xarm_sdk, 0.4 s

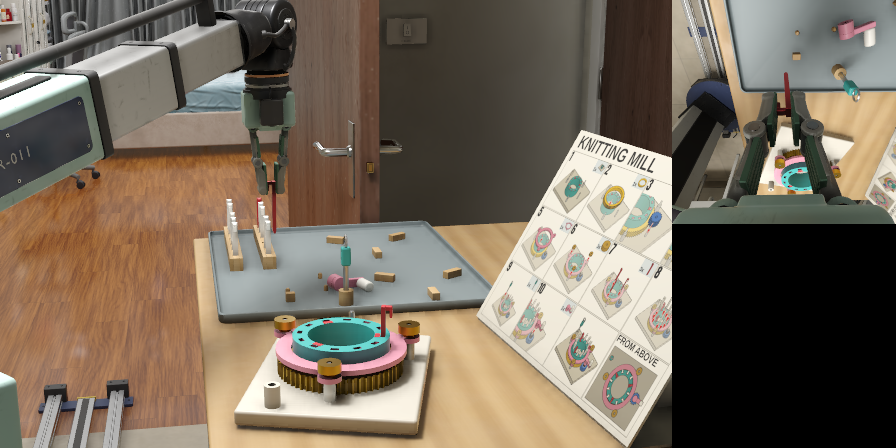R 733 148 186, 1 -1 -100, 79 -61 1, 12. Base. Camera -260 -863 479, 72 64 -24, 66 -75 -1
arm.set_servo_cartesian([732.9, 147.6, 186.0, 179.3, 0.0, 52.6])
arm.set_gripper_position(103)
base.move(0.0, 0.0, 0.0)

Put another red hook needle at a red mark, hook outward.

arm.set_servo_cartesian([698.0, 89.3, 186.9, 179.5, 0.2, 32.2])
arm.set_gripper_position(0)
base.move(0.0, 0.1, 0.0)
